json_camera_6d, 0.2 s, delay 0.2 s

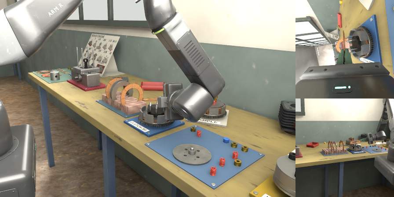R 51 5 810, -28 -4 96, 6 100 5, 2. Base. Camera 360, 2 -95 -31
{"arm": {"position": [0.051, 0.005, 0.810], "rotation": [0.959, -0.068, 0.274, 0.055, 0.997, 0.054], "gripper": 0.002}, "base": [0.000, 0.000, 0.000]}

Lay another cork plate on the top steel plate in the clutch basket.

{"arm": {"position": [0.049, 0.013, 0.812], "rotation": [0.959, -0.069, 0.274, 0.057, 0.997, 0.050], "gripper": 0.000}, "base": [0.000, 0.000, 0.000]}
